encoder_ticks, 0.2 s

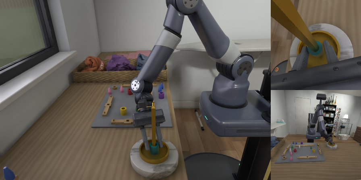R joints -18 49 98 63 52 44, 411 278 61, -19 68 -71, 96 26 0, 38. Torso joints 479. Camera 422 775 524, 8 -89 -44, -100 -6 -5
1845,2600,3166,2762,2645,2547,38,479

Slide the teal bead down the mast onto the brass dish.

1845,2600,3166,2762,2645,2547,46,479
